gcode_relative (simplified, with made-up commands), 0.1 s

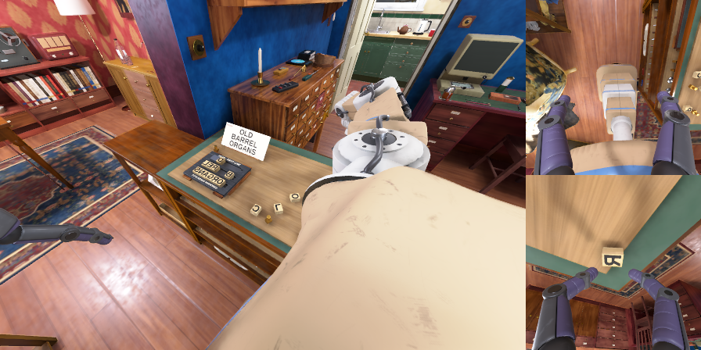R 14 -797 68, -30 -15 -94, 45 -89 0, 45, tips 0 -31 146, 0 31 146. L 342 30 340, 0 0 -100, 0 -100 0, 126, tips 0 75 146, 0 -74 147. Base. Head -58 45. Camera 54 -73 611, 38 -60 -71, -85 -53 0

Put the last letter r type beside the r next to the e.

T1 G91 G1 X0.8 Y-0.1 Z-0.1 A0.0 B0.0 C0.0 S45.4
T2 G91 G1 X1.0 Y-0.1 Z-0.3
M100 (base) -2.1 0.0 0.0
